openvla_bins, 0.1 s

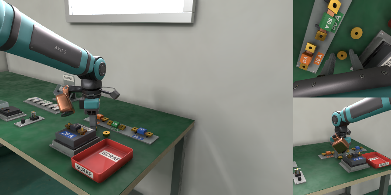R -201 111 744, -4 95 31, 17 31 -94, 38. Camera 359, 4 -95 -31

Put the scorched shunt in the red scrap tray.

128 113 122 127 139 139 89
